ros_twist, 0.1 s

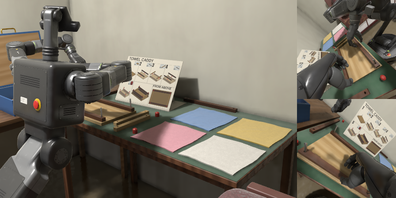R 345 203 849, 0 3 -100, 100 -2 0, 36, tips 15 21 125, 21 72 126, 4 72 125, -13 72 121, -27 75 109. L 460 381 951, 1 0 -100, 7 100 0, 39, tips 15 -20 125, 21 -74 125, 4 -74 125, -13 -75 122, -27 -76 110. Base. Camera -675 -1132 1349, 73 62 -29, 64 -77 -3

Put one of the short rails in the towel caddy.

right_twist: {linear: {x: 0.024, y: -0.030, z: 0.112}, angular: {x: -0.06, y: -0.02, z: -0.35}}
right_gripper: {position: 0.036}
right_thumb: {thumb_x: 0.000, thumb_y: 0.000, thumb_z: 0.000}
right_index: {index_x: 0.000, index_y: 0.000, index_z: 0.000}
right_middle: {middle_x: 0.000, middle_y: 0.000, middle_z: 0.000}
right_ring: {ring_x: 0.000, ring_y: 0.000, ring_z: 0.000}
right_little: {little_x: 0.000, little_y: 0.000, little_z: 0.000}
left_twist: {linear: {x: 0.000, y: 0.000, z: 0.000}, angular: {x: 0.00, y: 0.00, z: 0.00}}
left_gripper: {position: 0.039}
left_thumb: {thumb_x: 0.000, thumb_y: 0.000, thumb_z: 0.000}
left_index: {index_x: 0.000, index_y: 0.000, index_z: 0.000}
left_middle: {middle_x: 0.000, middle_y: 0.000, middle_z: 0.000}
left_ring: {ring_x: 0.000, ring_y: 0.000, ring_z: 0.000}
left_little: {little_x: 0.000, little_y: 0.000, little_z: 0.000}
cmd_vel: {linear: {x: 0.000, y: 0.000}, angular: {z: 0.00}}
